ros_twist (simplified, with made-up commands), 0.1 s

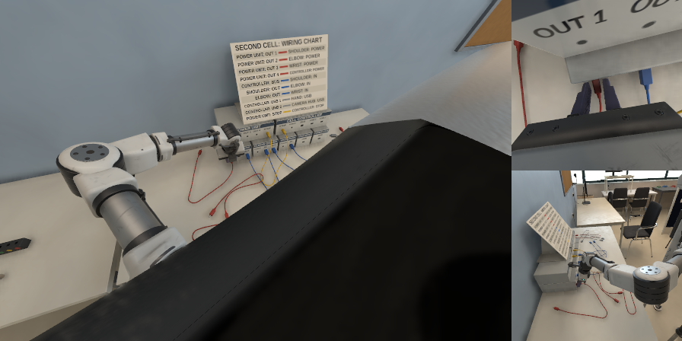R 737 -283 41, 34 -12 -93, -34 -94 0, 23. Base. Head -37 51. Camera 231 -46 634, 50 -38 -78, -60 -80 0

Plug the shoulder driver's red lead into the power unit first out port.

twist: {linear: {x: -0.029, y: 0.011, z: 0.019}, angular: {x: 0.00, y: 0.00, z: 0.00}}
gripper: {position: 0.023}
cmd_vel: {linear: {x: 0.000, y: 0.000}, angular: {z: 0.00}}
head: {pan: 0.00, tilt: 0.00}
